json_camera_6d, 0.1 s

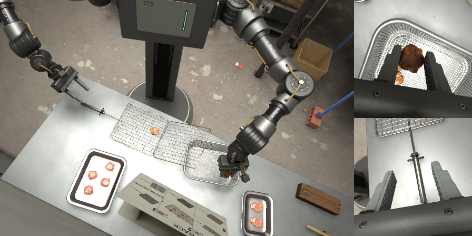R -420 -108 1120, 57 58 59, -39 82 -43, 53. L 210 235 1057, -10 62 78, -99 -1 -11, 34. Base. Camera 1137, 11 -42 -90
{"right": {"position": [-0.420, -0.108, 1.120], "rotation": [0.727, -0.016, -0.687, -0.387, 0.816, -0.429], "gripper": 0.053}, "left": {"position": [0.210, 0.235, 1.057], "rotation": [0.060, 0.785, -0.616, -0.993, -0.013, -0.113], "gripper": 0.034}, "base": [0.000, 0.000, 0.000]}

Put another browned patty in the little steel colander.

{"right": {"position": [-0.421, -0.108, 1.120], "rotation": [0.727, -0.016, -0.687, -0.387, 0.817, -0.429], "gripper": 0.053}, "left": {"position": [0.204, 0.257, 1.106], "rotation": [0.061, 0.783, -0.619, -0.993, -0.013, -0.114], "gripper": 0.032}, "base": [0.000, 0.000, 0.000]}
